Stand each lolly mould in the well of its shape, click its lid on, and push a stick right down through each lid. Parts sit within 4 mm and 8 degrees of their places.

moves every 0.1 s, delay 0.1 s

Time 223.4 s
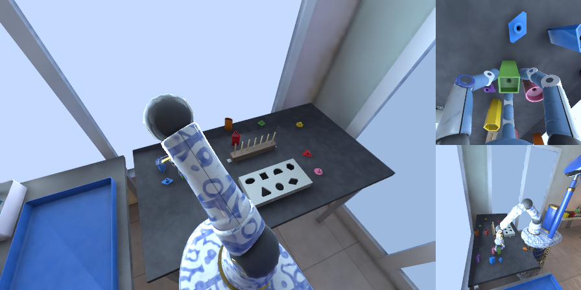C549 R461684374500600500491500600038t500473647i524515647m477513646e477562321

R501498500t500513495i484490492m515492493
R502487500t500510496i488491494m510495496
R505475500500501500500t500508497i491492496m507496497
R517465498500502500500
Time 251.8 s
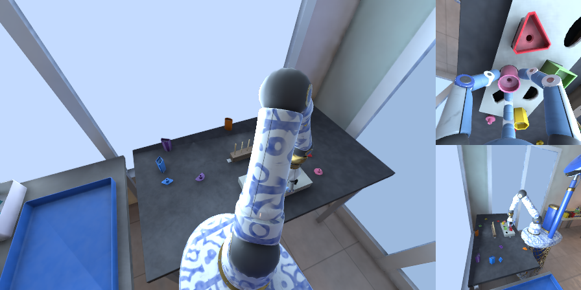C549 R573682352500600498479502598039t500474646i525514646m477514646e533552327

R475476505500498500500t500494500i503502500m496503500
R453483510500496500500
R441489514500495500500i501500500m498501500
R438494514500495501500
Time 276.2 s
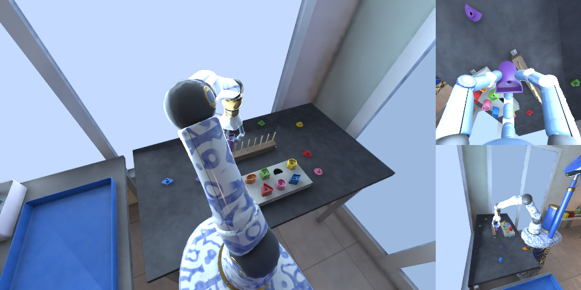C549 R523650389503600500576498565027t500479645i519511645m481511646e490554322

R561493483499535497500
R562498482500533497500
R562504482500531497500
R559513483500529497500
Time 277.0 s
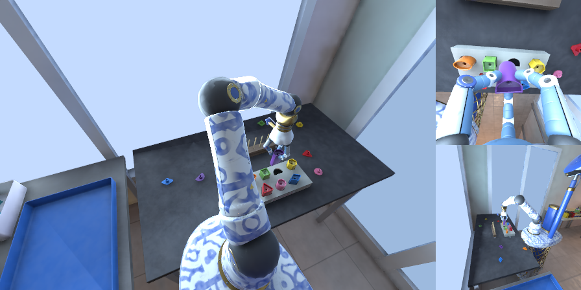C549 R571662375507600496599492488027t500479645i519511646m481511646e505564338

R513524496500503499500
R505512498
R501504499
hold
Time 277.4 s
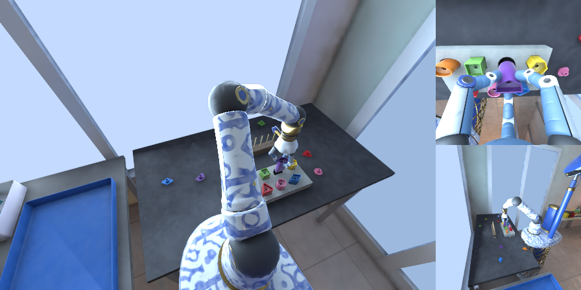C549 R575669374508600496598492485028t500479645i519511646m481511646e508567342

hold
hold
hold
R500506501500499500500
R499515502
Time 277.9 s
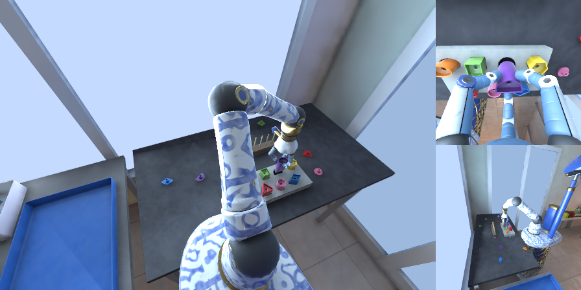C549 R575669374508600496599492485028t500479645i519511646m481511646e508567342

R500522501
R499525500500499500500
R500522500
R500517500
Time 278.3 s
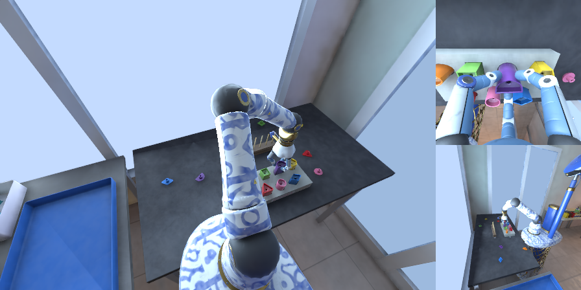C549 R575679374508600496599492486028t500479645i519511646m481511646e510572346

R500509500
hold
hold
hold
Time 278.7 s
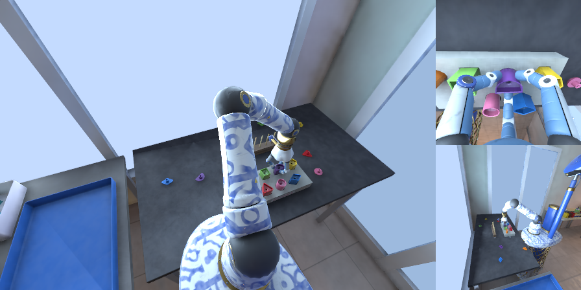C549 R575683374508600496599492487028t500478646i519511646m480511646e511573346

Rt500505498i492497497m509495496
R500499500t500499500i499500500m501500500
Ri501500500m499500500
Rt500499500i501501500m499501500
Rt500498500i502501500m499501500
R500498500t500497500i502502500m498501500
R500488500t500495500i504503500m495503500
R503477500i504502500
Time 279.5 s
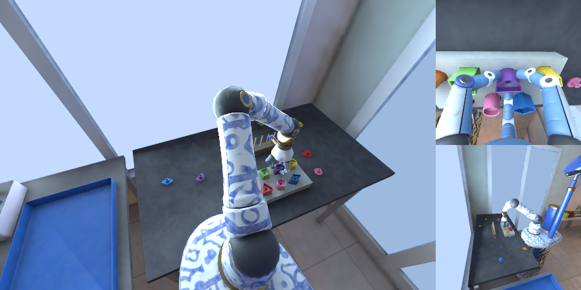C549 R575682374508600496599492487035t500474646i522513646m477513647e510572345

R517472501501498500500t500497501m497502500
R535472503501496501500t500498501
R549481504500495502500e536505506
R556491504500494503500e544514510
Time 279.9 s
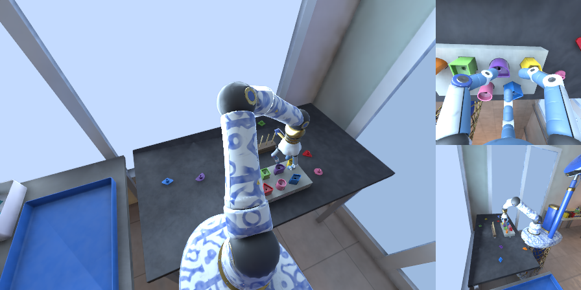C549 R583671375508600498599492489043t500471647i525515646m474515647e515569344

R558500504501494503500
R559506504501493503500
R557514504501493502500
R554522504502493502500
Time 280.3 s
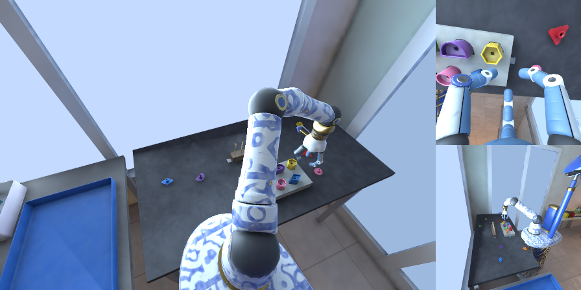C549 R611671377503600498600497501044t500470647i525515646m474515647e543580348

R545529504502494501500
R535532503502496501500
R522529503
R512522502
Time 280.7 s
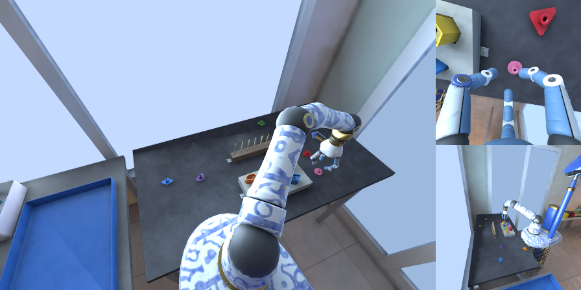C549 R629683378500600499600500508044t500470647i525515646m474515647e560594347

R504512501501499499500
hold
hold
hold
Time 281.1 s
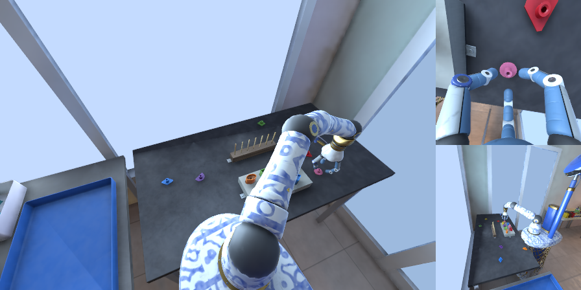C549 R631688378500600500600500509044t500470647i525515646m474515647e561596347

R500508499500502500500t500506500i496498501m505497500
R500517499
R500518500500501500500i496498500m505497500
R500513500t500503499i496497498m505497498
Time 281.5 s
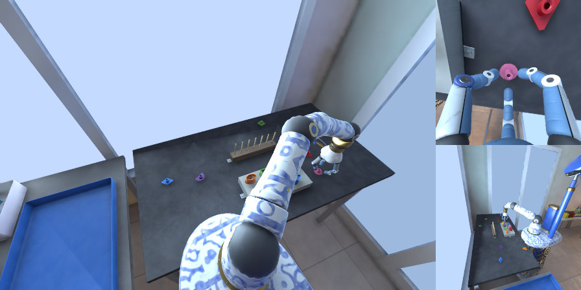C549 R630693378500600499600500508035t500475647i523513647m478513647e562599347

R500507499t500501500i498499500m501499500
R500502500
hold
hold
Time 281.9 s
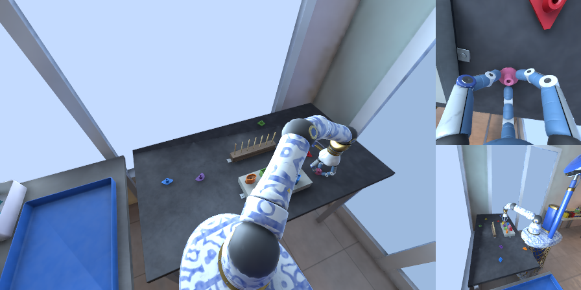C549 R631695378500600499600500507031t500477647i520512647m479512647e562600347

Rt500503500i497498500m503499500
Rt500509500i492495500m508496500
Rt500508500i494496500m507496500
Rt500505498i493496497m507496497
Rt500502500i497498500m502499500
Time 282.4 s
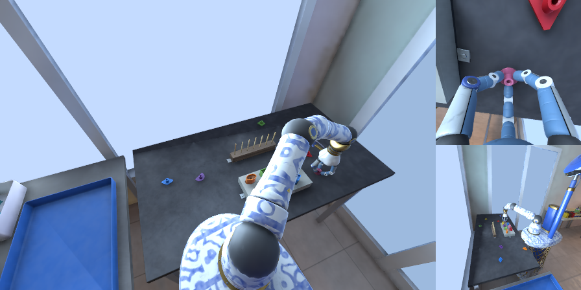C549 R631695378500600500600500507016t500485647i514508647m486508647e562600347

Rt500501500i499499500m501499500
Rt500506498i493496497m507496497
Rt500510495i486493492m514492492
R500498500t500512494i483491490m516491490
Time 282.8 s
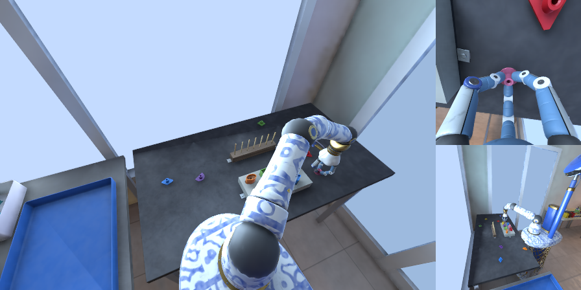C549 R631695378500600500600500507012t500486646i513507647m487507646e562600347

R498487499i484491490m515492491e494494502
R494475497
R481465491
R468459486
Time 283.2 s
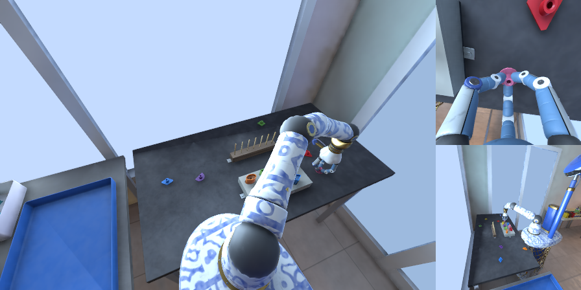C549 R629690377500600500600500507011t500487646i512507646m488506645e560597348

R457461481499499500500
R452466478499498500500
R450472477499498501500
R447477476e456462484
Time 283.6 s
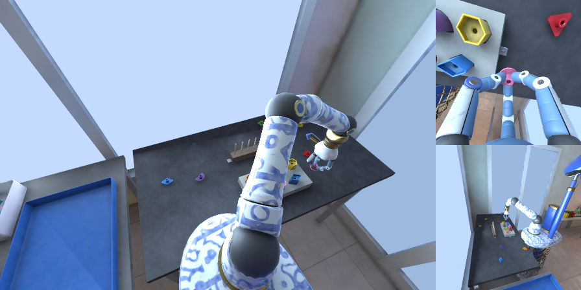C549 R610672369501600501600499509011t500487646i512507646m488506645e538570343

R445483475499499501500e456466481
R444488475499498501500e459469477
R448497476
R453506478m515494492
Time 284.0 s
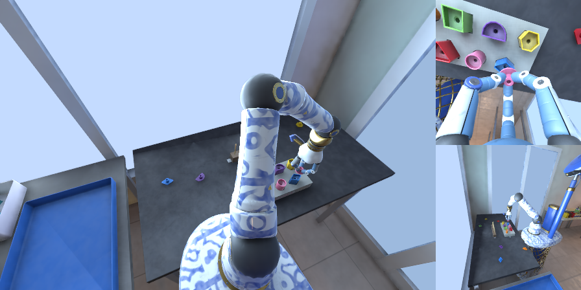C549 R589666359501600502599499510011t500487646i512507646m488506645e524559336

R466513485
R481514491
R492509496
R497503499
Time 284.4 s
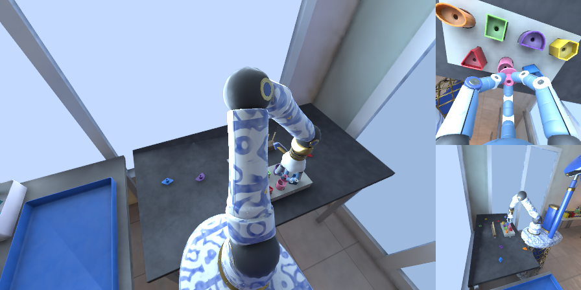C549 R574670353500600501599500511011t500487646i512507646m488506646e516554331

hold
hold
R501506499
R501511498501501500500
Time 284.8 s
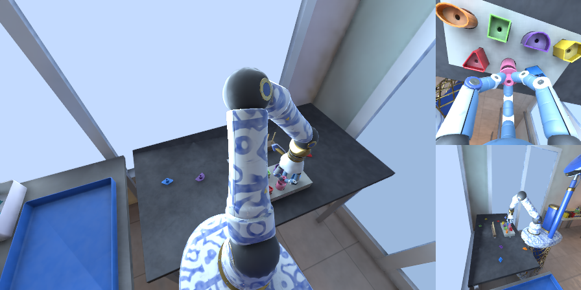C549 R573671352500600501599500511011t500487646i512507646m488506646e517554331

R500512499
R500511499501501500500
R500510500
R500509500
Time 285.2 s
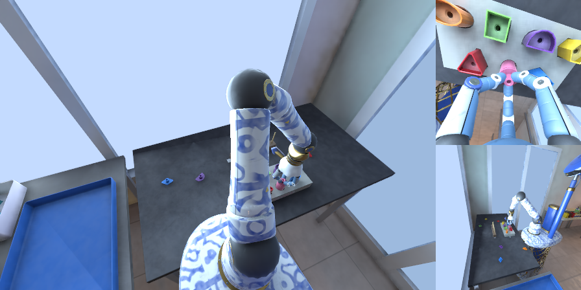C549 R573676352500600502600500510011t500487646i512507646m488506646e519556333

R500512500
R501514500m514492492
R500515500
hold
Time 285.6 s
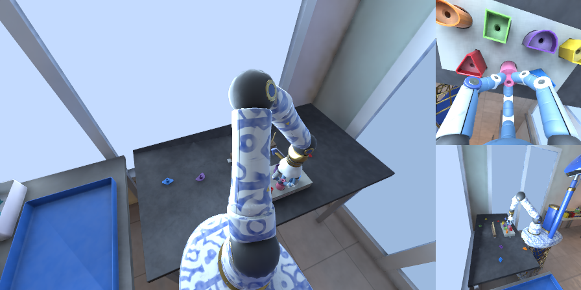C549 R574677353500600503600500509011t500487645i512507645m489506645e520556334

hold
R501507500t500505498i492495497m507496497
R501500500t500499500i499500500m500499500
R500499500i501501500m499501500
Rt500499500i501501500m499501500
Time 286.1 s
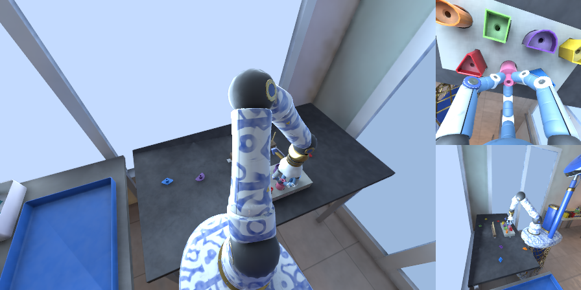C549 R573676352500600502600500509014t500485645i514507646m487507645e519556333

Rt500499500i501501500m499501500
R500498500t500498500i502501500m498501500
R499489500t500493500i505503500m495504500
R494480501500499500500t500493501m494504501
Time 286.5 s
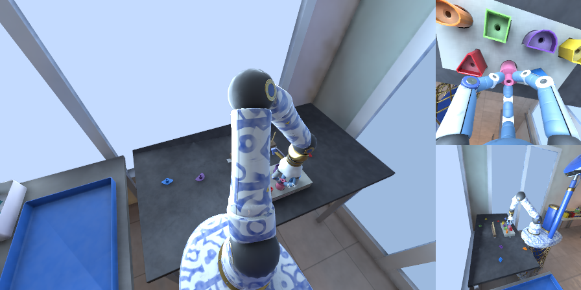C549 R573674352500600502600500509020t500482645i516509646m485508645e518555332

R474485503500497500500i504503501e477489485
R453494505500496500500
R443499506499494500500
R442502505499493500500t500499500
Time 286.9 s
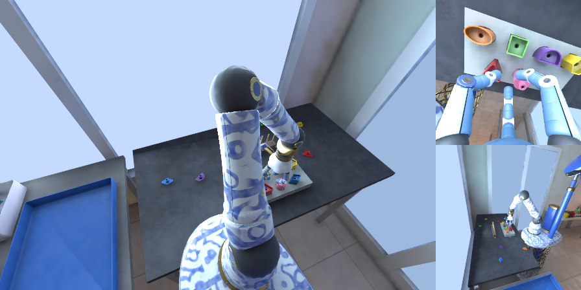C549 R559670354500600502599500514029t500477646i520511646m481511646e510551326

R441504505500492500500
R440505505500491500500
R440505505499491501500e471501484
R442506505499490501500e472504486
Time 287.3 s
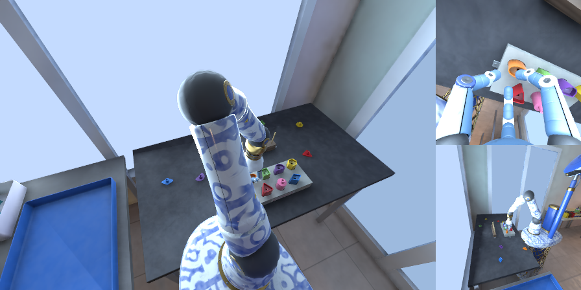C549 R529672357500600501596499528030t500477646i520512646m480511646e493549316

R441507506500490501500e474504486
R441507505500490501500
R441507505500490500500
R441507506500490500500
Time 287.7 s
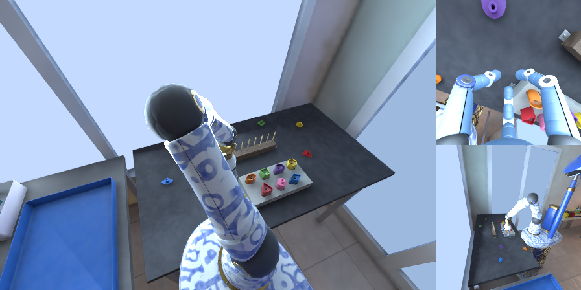C549 R503676359501600501590499543030t500477646i520512646m480511646e481552309

R442508506500490501500
R443509506500490501500
R442509505500490501500
R442510505500491501500
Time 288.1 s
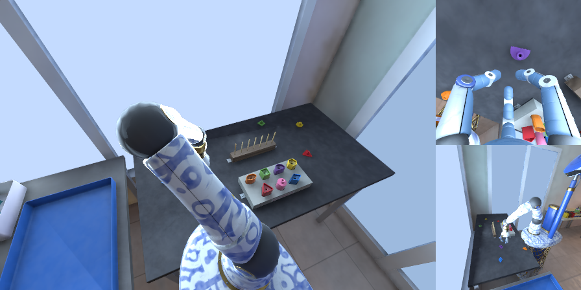C549 R477679362501600500583499556030t500477646i520512647m480511646e470558305

R443511506500492501500e475521495
R443512506500493501500e475524495
R447512505500495501500
R453512505500496501500
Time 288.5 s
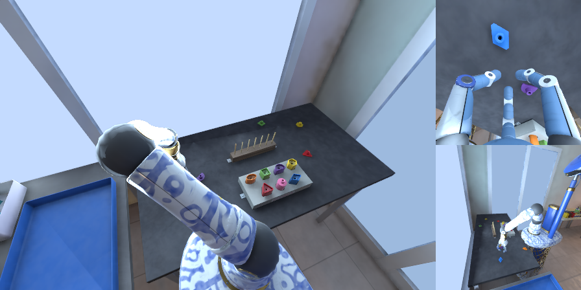C549 R452684364501600500576499565030t500477646i520512647m480511646e459568303

R465511504
R477509503
R489505502
R497501501
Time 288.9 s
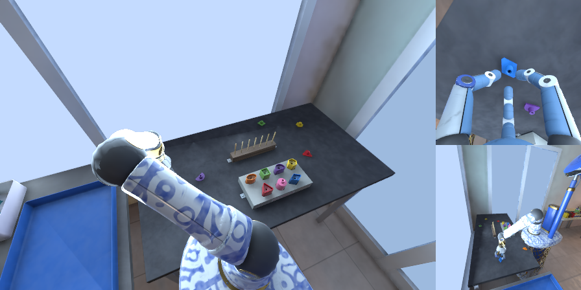C549 R441688365501600500575499566030t500477646i520512647m480511646e455574303

hold
hold
hold
hold
R501508501500499500500
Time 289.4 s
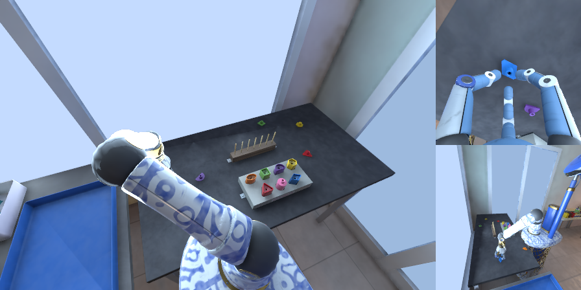C549 R441688365501600500575500566030t500477646i520512647m480511646e455574304

R501515502
R500516502
R500513501
R501508499
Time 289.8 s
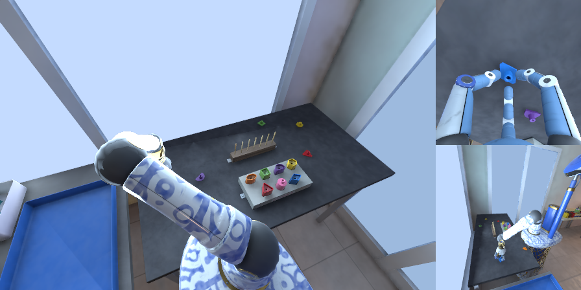C549 R441694366501600500575500567030t500477646i520512647m480511646e453578306

hold
R500499500
hold
hold
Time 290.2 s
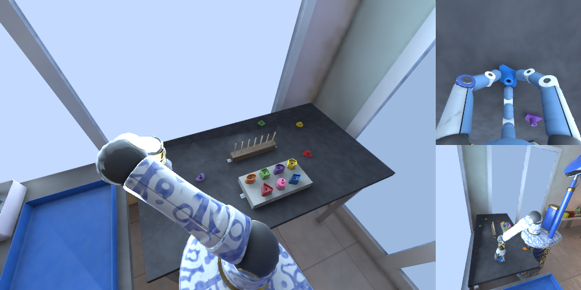C549 R441695366501600500575500567030t500477646i520512647m480511646e453578306

hold
Rt500505500i495497500m504498500
Rt500510500i491494500m509495500
Rt500511500i491494500m509495500
Rt500502499i496498498m503498499
Rt500505497i491495495m508495496
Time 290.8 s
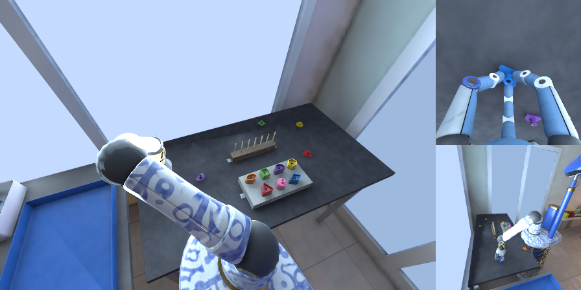C549 R441695366501600500574500567014t500485647i513507647m487508647e453578306

Rt500510495i486492491m513492492
R505497500t500512494i485491491m515492491
R513491500i486492492
R527486499t500511495
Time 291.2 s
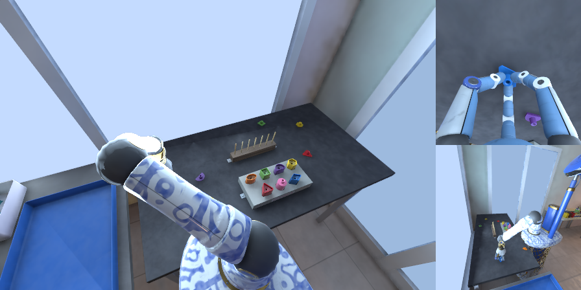C549 R443694366501600500574500567011t500486645i511506645m488507645e455576306

R544483498500499500500e517476502
R555482498500498500500e522473505
R558482498e526473507
R559482499500498500500e528475508
